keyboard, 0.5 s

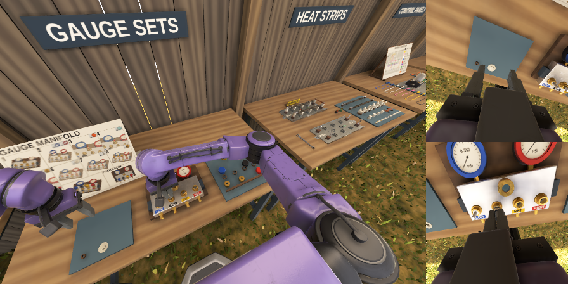R -176 548 245, 0 100 0, 91 0 42, 7. L -430 501 144, 0 100 0, 82 0 57, 50. Base. Camera 644, 0 72 70, 100 0 0

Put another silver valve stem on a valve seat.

R> f9 x6
